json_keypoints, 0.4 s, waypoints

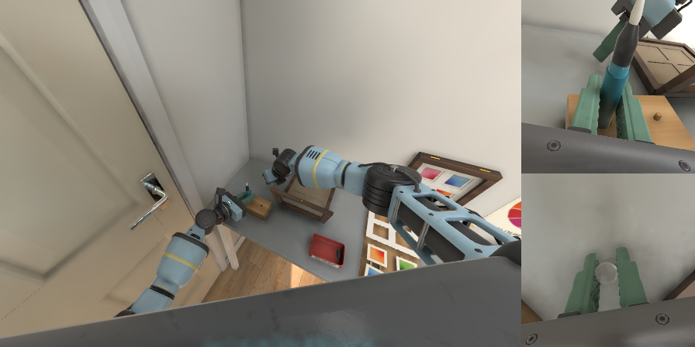R 647 -136 37, 40 14 -90, 31 -95 -1, 17. L 560 -31 66, 60 -78 -18, -79 -62 1, 16. Base. Head -8 45. Camera 116 -11 629, 70 -10 -71, -14 -99 0
{"right": {"points": [598.1, -153.0, 145.0, 640.7, -118.5, 36.7, 652.4, -153.8, 36.4]}, "left": {"points": [487.2, 62.1, 87.5, 545.5, -42.2, 66.0, 573.7, -20.1, 65.5]}, "base": [0.0, 0.0, 0.000], "head": [-0.139, 0.785]}

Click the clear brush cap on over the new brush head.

{"right": {"points": [593.2, -149.2, 291.4, 638.4, -122.3, 183.1, 645.0, -141.6, 183.0]}, "left": {"points": [487.3, 62.0, 87.6, 548.5, -40.0, 66.0, 570.9, -22.5, 65.6]}, "base": [-0.1, 0.0, 0.000]}
